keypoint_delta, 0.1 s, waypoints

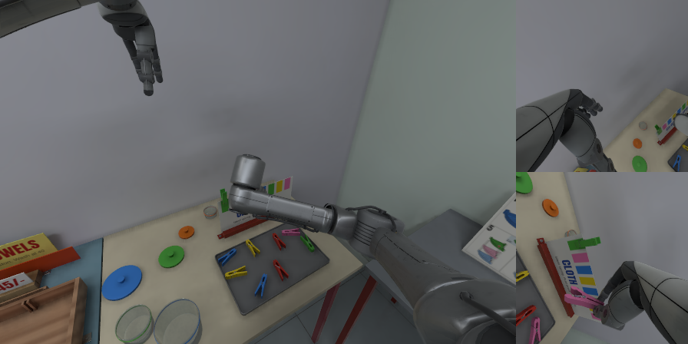R 13 477 598, 55 76 34, -61 9 78, 0, tips 17 40 133, 18 60 134, 7 49 67, -11 47 60. L -221 99 490, 0 100 0, 33 0 -95, 104, tips 9 10 133, 25 -112 135, 7 -113 135, -11 -113 131. Base. Camera 737, 0 56 83, 100 0 0

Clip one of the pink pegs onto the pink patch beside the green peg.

R450501504523475514524474516t501522491i504477489m500500500 L500500499501500501501499501 B500500500
